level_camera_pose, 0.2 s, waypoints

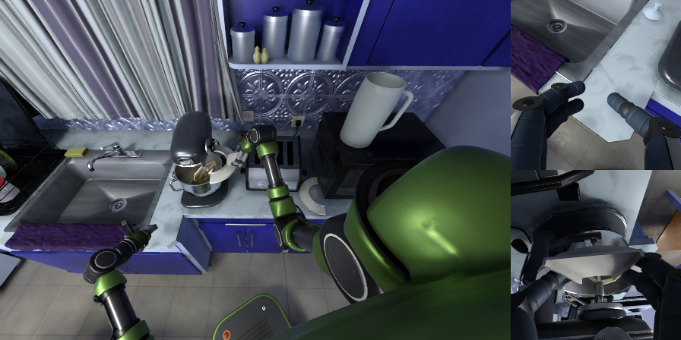R -90 626 594, -53 85 -3, 4 -2 -100, 63, tips 0 -41 145, 12 41 146, -12 36 147. L -465 758 308, -35 71 61, 87 0 50, 26, tips 0 22 146, 12 -21 147, -12 -21 147. Base. Head -30 50. Camera 1793, 0 77 64, 100 0 0
R477657398447585497504498400063t500500500i500500500m500500500 L384690327465571561587500550026t500500500i500500500m500500500 B500500500 E500500

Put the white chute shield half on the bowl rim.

R472658398447585497504499400048t500523496i500479497m500481497 L384689327465571561587500550026i500500499m500499500
